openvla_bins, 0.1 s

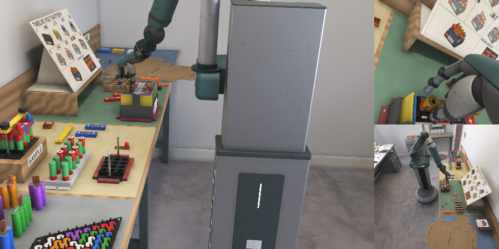R -229 -150 1631, -4 93 37, -85 -23 48, 4, tips 0 33 125, 29 60 126, 7 44 71. Base. Camera 1431, 4 -93 -37

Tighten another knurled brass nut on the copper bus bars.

128 128 128 128 128 128 4 128 128 128 129 127 128 128 128 128 128 128 128
